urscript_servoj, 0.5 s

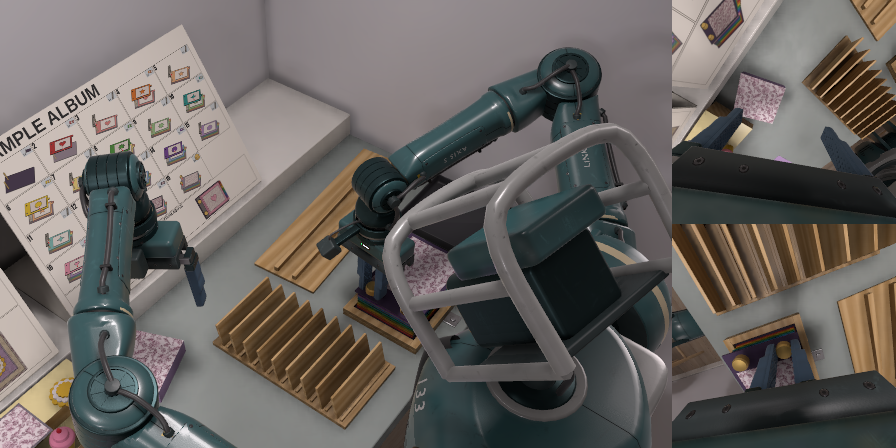R joints 123 48 -122 124 -75 73 161, 368 -189 67, 1 1 -100, 100 -6 0, 20. L joints 102 13 -89 58 104 -103 -11, 545 76 154, -13 -3 -99, -84 -53 13, 110. Torso joints 270. Base. Camera -120 503 1037, 45 -55 -70, -77 -63 0
servoj([2.1526, 0.8461, -2.1365, 2.1681, -1.3138, 1.2678, 2.8095]) # right
rq_move(209) # right
servoj([1.7742, 0.2293, -1.5450, 1.0096, 1.8190, -1.8023, -0.1931]) # left
rq_move(1) # left
set_torso([0.270])
set_base([0.000, 0.000, 0.0000])

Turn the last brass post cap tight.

servoj([2.1563, 0.8415, -2.1345, 2.1649, -1.3075, 1.2747, 2.8297]) # right
rq_move(185) # right
